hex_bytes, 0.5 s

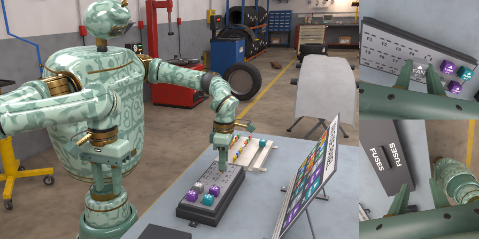R -180 397 679, -1 100 1, -92 -1 39, 40. L 134 495 978, 0 100 0, -32 0 -95, 27. Base. Camera 618, -1 32 95, 100 3 0

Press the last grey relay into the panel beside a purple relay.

800800800800800800A3D7C98F999F8107FF94AFFF800800800
